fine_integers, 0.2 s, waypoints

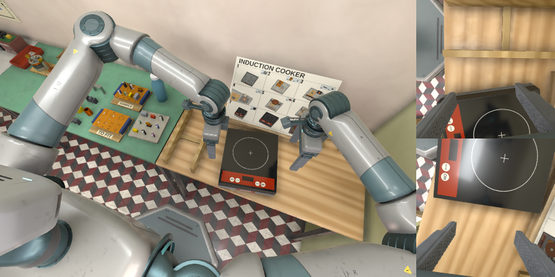R 544 -381 144, -1 0 -100, 97 23 -1, 100. L 478 -106 141, 1 0 -100, 97 23 1, 100. Base. Camera 146 -251 828, 43 22 -87, 40 -92 -3
54426,-38093,14402,-19467,-24579,44,9977,47826,-10582,14135,19449,24583,59,10042,0,0,0

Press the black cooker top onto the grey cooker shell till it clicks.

done
